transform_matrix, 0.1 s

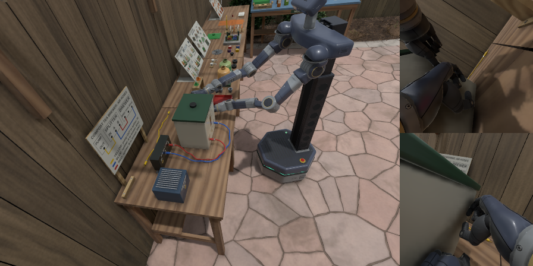R 806 23 964, 59 43 -68, 75 1 66, 8, tips 17 32 106, 17 65 110, 6 44 74, -10 40 66, -21 39 60. L 755 21 844, 69 12 -72, -70 39 -60, 14, tips 17 -26 107, 17 -68 107, 7 -43 74, -5 -40 67, -27 -37 59. Base. Camera 756 1227 1868, 2 -71 -71, -98 11 -14
right matrix: -0.292 0.752 0.591 0.806 0.903 0.012 0.430 0.023 0.316 0.659 -0.683 0.964; gripper: 0.008; thumb: 0.017 0.032 0.106; index: 0.017 0.065 0.110; middle: 0.006 0.044 0.074; ring: -0.010 0.040 0.066; little: -0.021 0.039 0.060
left matrix: -0.206 -0.697 0.687 0.755 -0.915 0.387 0.117 0.021 -0.347 -0.604 -0.717 0.844; gripper: 0.014; thumb: 0.017 -0.026 0.107; index: 0.017 -0.068 0.107; middle: 0.007 -0.043 0.074; ring: -0.005 -0.040 0.067; little: -0.027 -0.037 0.059
base: 0.000 0.000 0.000

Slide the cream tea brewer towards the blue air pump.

right matrix: -0.313 0.752 0.580 0.805 0.901 0.043 0.432 0.053 0.300 0.657 -0.691 0.965; gripper: 0.009; index: 0.017 0.068 0.111
left matrix: -0.190 -0.701 0.687 0.760 -0.925 0.363 0.115 0.049 -0.330 -0.613 -0.718 0.844; middle: 0.006 -0.043 0.074; ring: -0.002 -0.040 0.066; little: -0.033 -0.038 0.062
base: 0.000 -0.001 -0.003
